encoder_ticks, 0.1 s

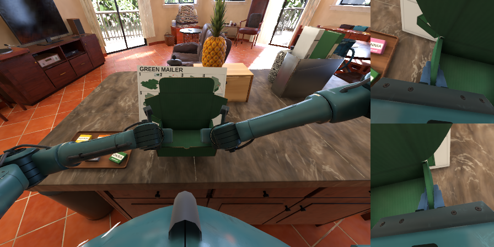R joints 99 30 -123 118 -144 68 -73, 495 -109 84, 67 0 -74, 2 -100 1, 9. L joints 57 34 -76 118 23 -90 77, 490 101 85, 66 2 -75, 2 -100 0, 9. Torso joints 496. Base. Head 0 43. Camera 112 0 509, 73 0 -68, 0 -100 0
3173,2393,649,3396,412,2819,1223,9,2693,2435,1188,3393,2304,1029,2927,9,496,0,0,2048,2048,2538

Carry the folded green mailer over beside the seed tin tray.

3175,2394,647,3397,416,2817,1216,7,2693,2430,1187,3391,2298,1021,2933,5,496,-1,14,2048,2049,2538
